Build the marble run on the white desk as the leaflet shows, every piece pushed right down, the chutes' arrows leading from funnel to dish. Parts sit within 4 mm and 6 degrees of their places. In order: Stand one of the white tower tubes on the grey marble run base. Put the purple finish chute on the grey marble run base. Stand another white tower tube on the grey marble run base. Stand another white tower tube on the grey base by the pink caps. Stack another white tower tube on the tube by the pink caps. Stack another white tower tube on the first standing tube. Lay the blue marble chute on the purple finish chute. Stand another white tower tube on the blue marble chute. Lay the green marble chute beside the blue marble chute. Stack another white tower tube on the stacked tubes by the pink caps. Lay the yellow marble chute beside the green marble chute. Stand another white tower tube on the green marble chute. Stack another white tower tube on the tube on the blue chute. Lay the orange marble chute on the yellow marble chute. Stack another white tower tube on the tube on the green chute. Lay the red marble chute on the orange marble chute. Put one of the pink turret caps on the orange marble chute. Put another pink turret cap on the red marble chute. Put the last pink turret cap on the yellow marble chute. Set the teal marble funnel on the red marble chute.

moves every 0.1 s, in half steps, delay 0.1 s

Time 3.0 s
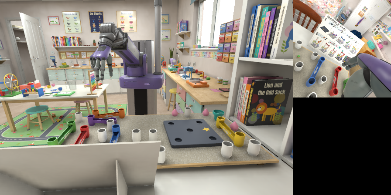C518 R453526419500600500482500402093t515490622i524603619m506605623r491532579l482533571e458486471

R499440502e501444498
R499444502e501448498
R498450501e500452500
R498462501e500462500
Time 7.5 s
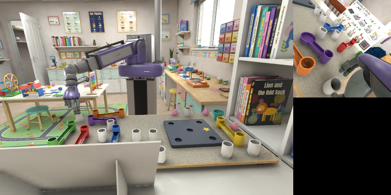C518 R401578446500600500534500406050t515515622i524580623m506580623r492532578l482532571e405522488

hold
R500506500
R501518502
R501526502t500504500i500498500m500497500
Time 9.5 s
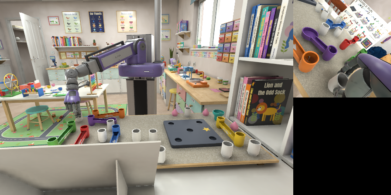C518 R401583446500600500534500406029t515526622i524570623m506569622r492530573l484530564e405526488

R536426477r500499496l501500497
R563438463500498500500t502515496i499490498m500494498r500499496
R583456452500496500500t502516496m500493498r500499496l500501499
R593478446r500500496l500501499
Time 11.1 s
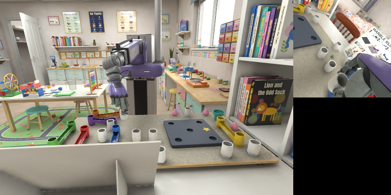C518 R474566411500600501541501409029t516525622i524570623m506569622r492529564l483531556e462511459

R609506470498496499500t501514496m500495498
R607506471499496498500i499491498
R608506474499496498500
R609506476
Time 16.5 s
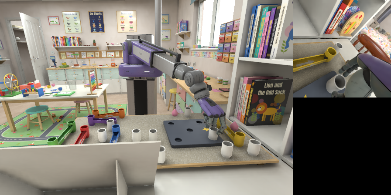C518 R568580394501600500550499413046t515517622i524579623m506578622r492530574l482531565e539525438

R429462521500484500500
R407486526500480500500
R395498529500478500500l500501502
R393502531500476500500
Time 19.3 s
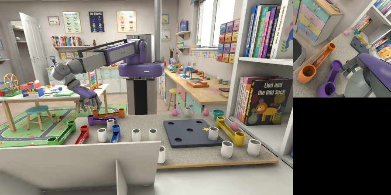C518 R424574436501600499600499507050t515515622i524580623m506580622r491531578l482532570e409519451

R498518501
hold
hold
hold
hold
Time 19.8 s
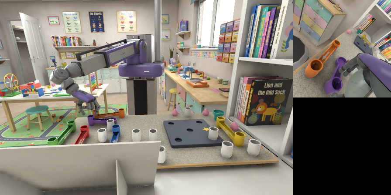C518 R422578436500600500600500508050t515515622i524580623m506580622r491531578l482532570e408523451

hold
R502500501
hold
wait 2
R500514500t500503500m500497500
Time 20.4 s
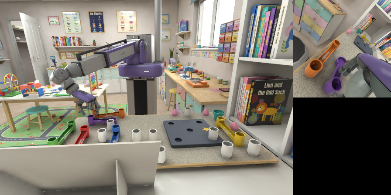C518 R422578436500600500600500508050t515515622i524580623m506580622r491531578l482532570e408523451

R500528500t500505500i500496500m500495500
R500526500t500508500i500493500m500492500
R500514500t500510500i500491500m500491500
R499506502i500492500m500490500
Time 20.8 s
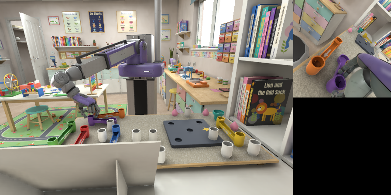C518 R422583436500600500600500508038t515521622i524575623m506573622r491531578l482532570e408527450

Rt500507500i500492500m500496500
Rt500499500m500499500
Rt501511497i499493499m500495498r500499498l501500499
Rt502523492i498488497m499489496r501499496l501499496
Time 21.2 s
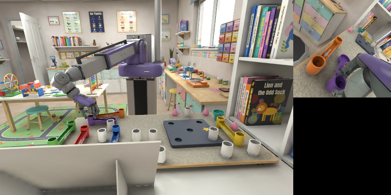C518 R422584436500600500600500508031t515523622i524569624m506569623r491531578l482532570e408527450

Rt503528489i498486496m499487495l502499496
Rt503522492i499489497m499490496r500499496l502499496
Rr500499496l502500496
R500498500t502520493r500499496l501499496
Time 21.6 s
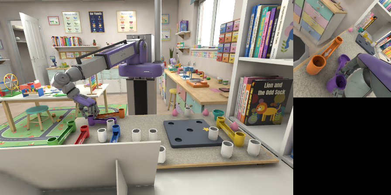C518 R422584436500600500600500508028t515525622i524569623m506568622r492530574l483531565e408527450

Ri498488498m500490497r500499496l501499496
Rr500499496l500499496
hold
R499496502r500499496
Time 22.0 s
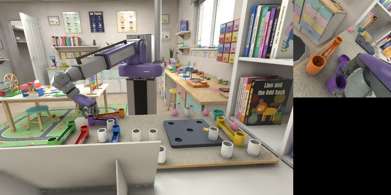C518 R422584436500600500600500508029t515525621i524569623m506568622r492529569l484530559e408527450

R499480502r500499496l500501499
R504460499
R521442494500502500500
R541434487500508500500r500500497l500500499
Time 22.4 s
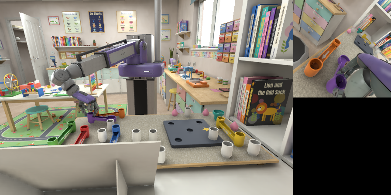C518 R423578435500600500600500508029t515525621i524569623m506569623r492528567l483531558e408524450

R569442479500514500500t502523492i498486497m500488496
R592458471501518498500t502526490i498484496m500487495
R604472473499520498500t503529488i498483495m500485494r500501498
R608480474498522499500
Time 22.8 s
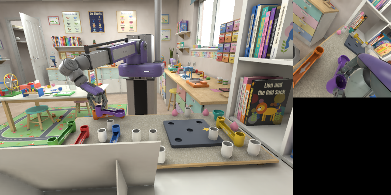C518 R442567429500600500600500496028t515525621i524569623m506568623r492528565l483531556e425513449

R609484478498522499500t503529489
R610486481499522498500i498483496
R611490485499524498500
R615494486499524498500
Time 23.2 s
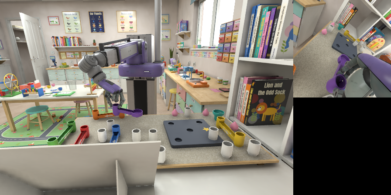C518 R463564425499600501598501481028t515525621i524569623m506568623r492529564l483531556e440511450

R612500489499524498500
R612504494499526498500
R611506500498526499500
R611508504498526499500
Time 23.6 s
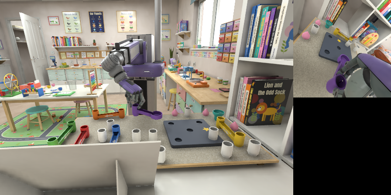C518 R487565423500600501593501464028t515525621i524569623m506568623r492529564l483531556e460511453

R614506509499526498500
R613504513499526498500
R611504519499528498500
R608508524499528498500
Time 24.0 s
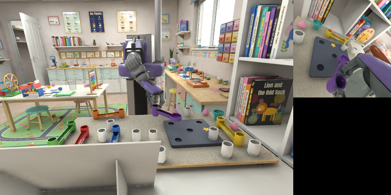C518 R511566425499600501584501446028t515525622i524569623m506568623r492529564l483531556e481511460

R585520523498524499500
R559532520496516499500
R532536512499510498500
R511528505
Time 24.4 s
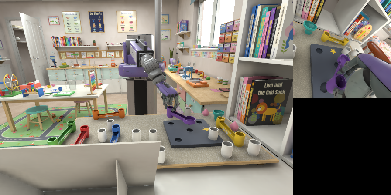C518 R528572429500600500575500434028t515525622i524569623m506568623r492529564l483531556e499516468

R501516502
Rt503525490i498485496m500487495r500500498
Rt502520493i498488497m500490496
hold
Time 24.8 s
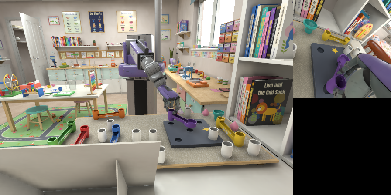C518 R529575429500600500574500433028t515525621i524569623m506568623r492529564l483531556e499518468

hold
hold
R498498501
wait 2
R498504499498500499500
R498512499496498501500
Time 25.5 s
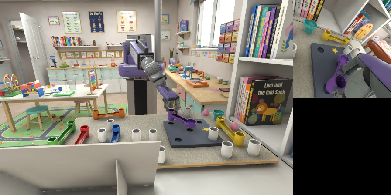C518 R529575429500600500575500433028t515525621i524569623m506568622r492528564l483531556e499518468

R498516501496498501500
R497514503496498499500
R498506501
hold
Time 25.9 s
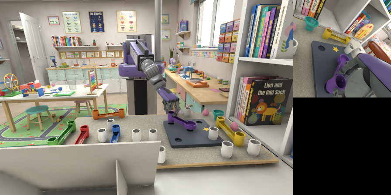C518 R529578429500600498575498434028t515525621i524569623m506568622r492528564l483531556e499521469

hold
R499504502
R499510502
R499514502
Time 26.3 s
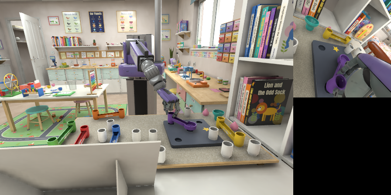C518 R529579429500600497575498434028t515525621i524569623m506568622r492528564l483531556e499522469

R499514502t503521493i498487497m500489496
R499512502t503524492i498485497m500487496
R498510501t503527490i498483496m499486495
R498506501t503529489
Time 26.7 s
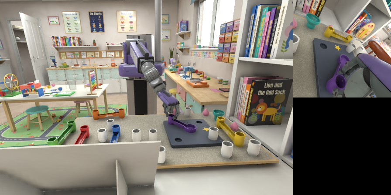C518 R529582429501600497575498434028t515525621i524569623m507568622r492528564l483531556e499525469

R498504501499500502500m499485494
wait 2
R498500501t502522493i498487497m500489496
R498498501t501508498i499496499m500496499r500500499
R498498501t500499500i500501500m500501500r500500501
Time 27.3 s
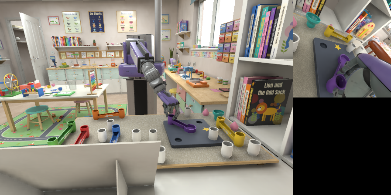C518 R529582429500600497575498434028t515525621i524569623m506568622r492528564l483531556e499525469

Rr499500500
Ri500501500m500501500r500500499
Rt500499500r500500499
R500498500t500497500i500503500m500503500
Rt500494500i500506500m500506500r500500503l500500503
Rt500496500r500499505l500500508
R498498501t500498500i499503500m500503500r499501509l500500506
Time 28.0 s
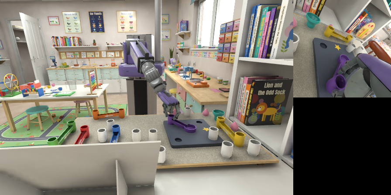C518 R529582429500600497575498434040t515519622i524575623m506574623r493528566l483530558e499525469

R498490501t500499500i499501500m500502500r499501506l500501509
R498474501t500496500i500503500m500504500r499501504
R490464491i500503500r500501503l500501505
R477462472r500501502l500502504
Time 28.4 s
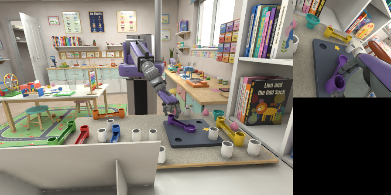C518 R529580429500600497575498434045t515518622i524577623m506577623r492529574l482531566e499523469

R464470452r500501502l500501502
R453482434502500499500r500501502l500501502
R445492425502498499500l500501502
R443496425
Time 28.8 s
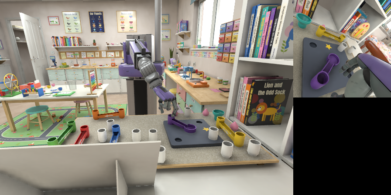C518 R521574417500600498576499435050t515515622i524580623m506580623r492531578l482532569e491518455

R443496425l500500501
R443496425502500501500
R449502433
R458512446
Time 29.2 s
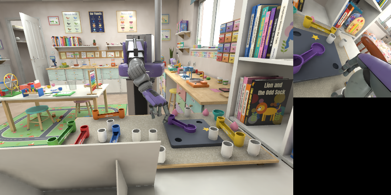C518 R509573401500600500576500435050t515515622i524580623m506580623r492531578l482532570e482519439

R472520467
R486522485
R496516499
R499506502
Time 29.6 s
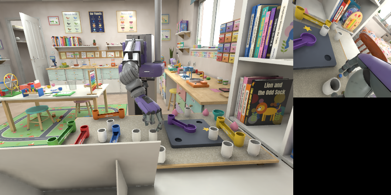C518 R504577394500600500576500435050t515515622i524580623m506580623r492531578l482532570e479522434

hold
hold
R499510504
R501524504i500499500m500498500
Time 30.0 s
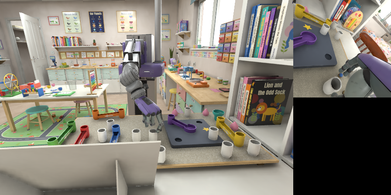C518 R504579394500600500576500435050t515515622i524580623m506580623r492531578l482532570e479524434

R499528502t500503500i500497500m500497500
R500526500500498500500t500505500i500495500m500495500
R499520502t500508500i500493500m500493500
R499512502500500500500t500509500i500494500m500495500
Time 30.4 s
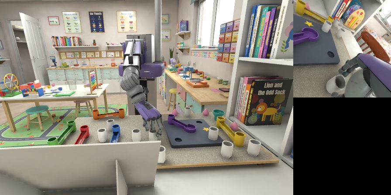C518 R504584395500600500576500436045t515517622i524577623m506577623r492531578l482532570e480528434

R498504501t500508500i500494500m500495500
Rt500502500i500495500m500496500
Rt500502499m500498499
Rt501514496i499491499m500493498r500499497l501500498
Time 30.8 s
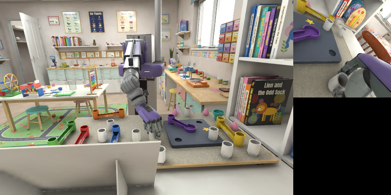C518 R504586395500600500576500436032t515523622i524570623m506571623r492531578l482532570e480529434

Rt503525491i498487497m500489496r500499496l502499496
Rr500499496
Rt502523493i498486497m500488497r500499496l502499496
Rt502520494i499487497m500489497r500499496l501499496
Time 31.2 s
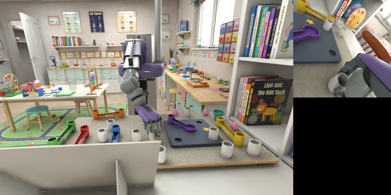C518 R504586395500600500576500436029t515526621i524569623m506569622r492530575l483531567e480529434

R499494502t502518495i499488498m499490498r500499496l501499496
R499480502t501516495i499490498m499492497r500499496l501499496
R506466502t501514497i499492499m500494498r500499496l501500497
R532460499t501511497i499493498m500495498r500499496l501500497
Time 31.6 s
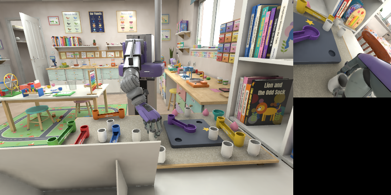C518 R504585395500600500576500435029t515525622i524569623m506569623r492529571l484530562e480528434

R560464495t501510498i499494499m500496499r500499496
R582470491t501509498i499495499r500500496l500500498
R593478490t501510498i499494499l500501499
R586488492t501512497l500501499
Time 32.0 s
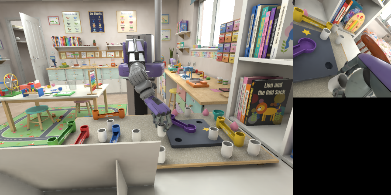C518 R516577393500600500576500435030t515524622i524569623m506569623r492528567l484530558e490522433

R568498495r499500497
R538512497t502511497
R515520500
hold
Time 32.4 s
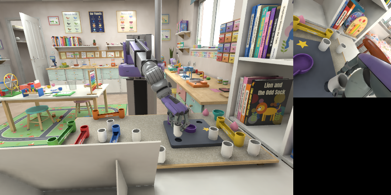C518 R531578391500600500576500436030t515524622i524569623m506569623r492528565l483531557e502523431

R498502501t501512497i499493499r500501498
Rm500495498
hold
hold
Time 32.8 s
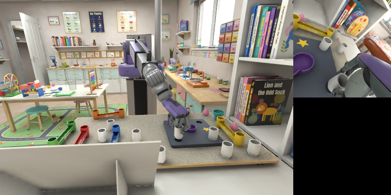C518 R531579391500600500576500436030t516524622i524569623m506569623r492528564l483531557e502524431

R499504502498500501500
R501510502495500503500
R499512504
R497510503498500501500
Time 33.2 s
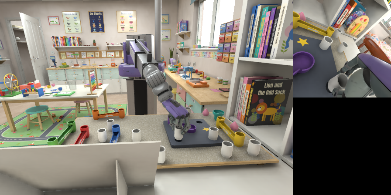C518 R531581391499600498576500436030t516524622i524569623m506569623r492529564l483531557e503525432

R498510501
R499510502
R499510502
R499510502
